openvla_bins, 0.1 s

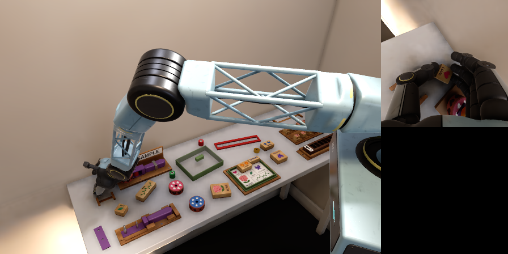R -367 215 1208, -52 33 79, 21 -85 49, 26, tips 0 -25 176, 30 23 178, 0 25 178, -30 24 178. Base. Camera 915, 0 -81 -59

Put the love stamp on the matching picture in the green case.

128 128 128 128 128 128 39 128 127 128 128 130 128 128 130 128 128 130 128 128 128 128
